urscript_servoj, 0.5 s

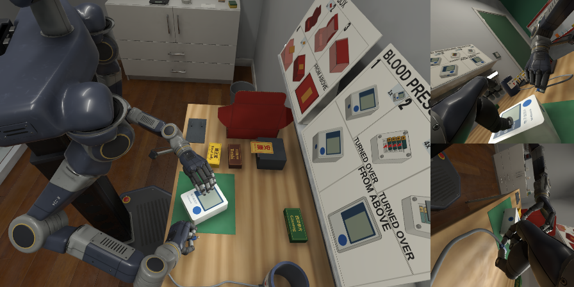R joints -24 -47 65 102 95 -81 -146, 226 -360 811, 60 -3 -80, 10 99 4, 1, tips 17 34 106, 18 58 108, 6 44 64, -10 41 58, -21 40 52. L joints 6 -2 -56 93 66 -26 -69, 293 -229 880, 19 -68 -71, -19 68 -71, 54, tips 15 -12 124, 21 -81 126, 4 -82 125, -12 -82 122, -27 -84 109. Torso joints 596. Base. Camera 187 -625 1606, 23 61 -76, 95 -32 3
servoj([-0.4115, -0.8233, 1.1277, 1.7756, 1.6565, -1.4218, -2.5417]) # right
rq_move(251) # right
set_thumb([0.017, 0.034, 0.106]) # right
set_index([0.018, 0.058, 0.108]) # right
set_middle([0.006, 0.044, 0.064]) # right
set_ring([-0.010, 0.041, 0.058]) # right
set_little([-0.021, 0.040, 0.052]) # right
servoj([0.1000, -0.0394, -0.9789, 1.6243, 1.1561, -0.4549, -1.2116]) # left
rq_move(111) # left
set_thumb([0.015, -0.012, 0.124]) # left
set_index([0.021, -0.081, 0.126]) # left
set_middle([0.004, -0.082, 0.125]) # left
set_ring([-0.012, -0.082, 0.122]) # left
set_little([-0.027, -0.084, 0.109]) # left
set_torso([0.596])
set_base([0.000, 0.000, 0.0000])

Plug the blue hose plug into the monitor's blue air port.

servoj([-0.3554, -0.8744, 0.9282, 1.9293, 1.5759, -1.4539, -2.5715]) # right
rq_move(255) # right
set_thumb([0.019, 0.042, 0.102]) # right
set_index([0.020, 0.049, 0.103]) # right
set_middle([0.006, 0.045, 0.062]) # right
set_ring([-0.011, 0.042, 0.056]) # right
set_little([-0.021, 0.041, 0.051]) # right
servoj([0.0999, -0.0397, -0.9789, 1.6226, 1.1581, -0.4541, -1.2144]) # left
set_base([0.000, 0.000, 0.0001])
